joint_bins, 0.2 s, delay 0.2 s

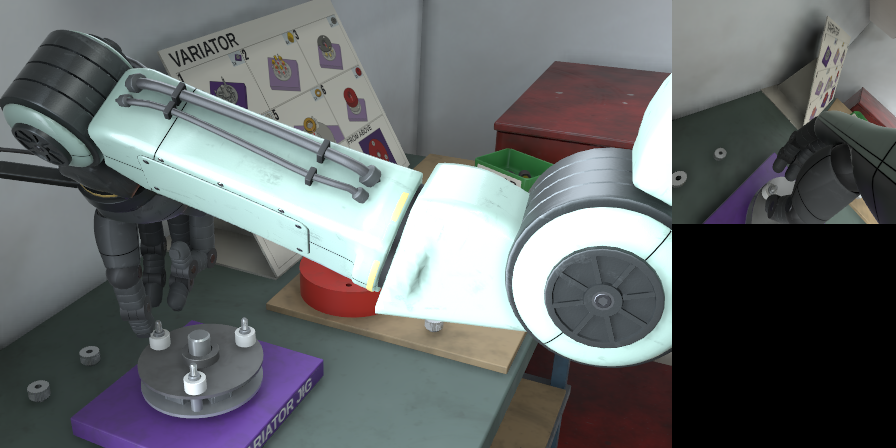R joints -10 27 80 -37 -98 75, 682 -11 900, 0 1 -100, 31 -95 0, 28, tips 20 32 148, 31 79 150, 8 80 150, -13 48 79. Torso joints 703. Camera 238 451 1278, 44 -79 -43, -88 -48 0

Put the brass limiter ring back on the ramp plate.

145 114 153 138 140 91 56 128 127 128 128 129 129 128 128 129 128 128 129 128
